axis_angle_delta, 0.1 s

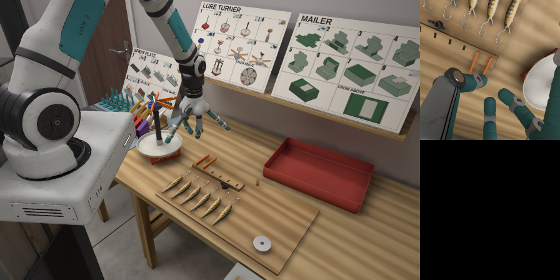R 303 430 999, 1 0 -100, -42 91 0, 24, tips 0 -20 146, 112 -37 129, 12 16 147, -12 16 147, -112 -37 129. Base. Camera 420 -452 1561, -6 83 -56, 100 7 -1

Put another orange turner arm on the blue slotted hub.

position: 2.6 0.1 -5.6; rotation: 0.00 0.00 1.00 17.0; gripper: 2.4; thumb: 0.0 0.0 0.0; index: 0.0 0.1 0.1; middle: 0.0 0.0 0.0; ring: 0.0 0.1 0.0; little: 0.1 0.0 0.0
base: 0.0 0.0 0.0
